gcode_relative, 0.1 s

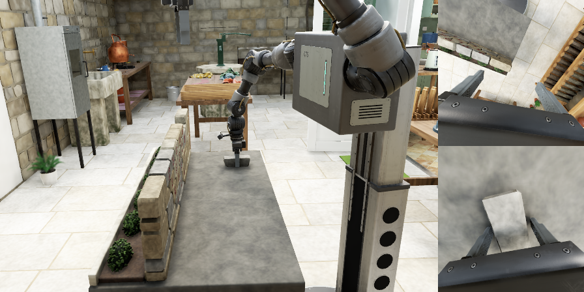R 232 -656 22, 0 0 -100, -18 -98 0, 79. L 544 141 671, 0 0 -100, 0 100 0, 110. Base. Camera 625 1062 702, -16 -93 -32, -98 18 -3

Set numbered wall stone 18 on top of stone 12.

T1 G91 G1 X0.0 Y0.0 Z0.0 A0.0 B0.0 C0.0 S47.0
